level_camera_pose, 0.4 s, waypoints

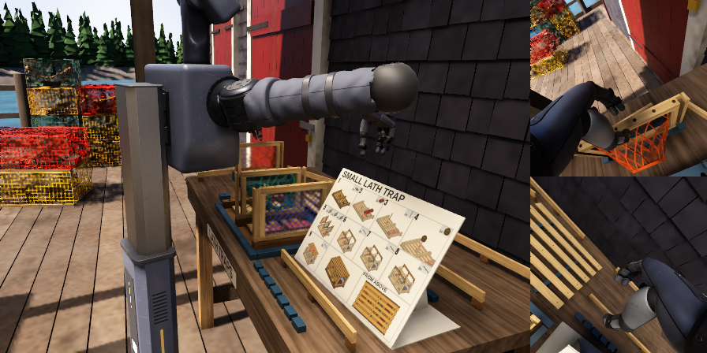R 321 234 1132, -2 100 -1, 83 2 56, 59, tips 15 10 124, 24 84 125, 6 84 125, -10 41 66, -22 39 59. L -25 331 1889, 23 97 8, 33 0 -94, 32, tips 15 -24 125, 24 -71 125, 6 -71 125, -10 -40 66, -21 -39 59. Base. Camera 545, 0 27 96, 100 -2 0
R580558533498600499583502556059t500500500i500500500m500500500r500500500l500500500 L494583722523597508533500406032t500500500i500500500m500500500r500500500l500500500 B500500500

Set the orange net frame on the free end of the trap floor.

R580558533498600499583502556060 L494591722522597508533500406032m500501500
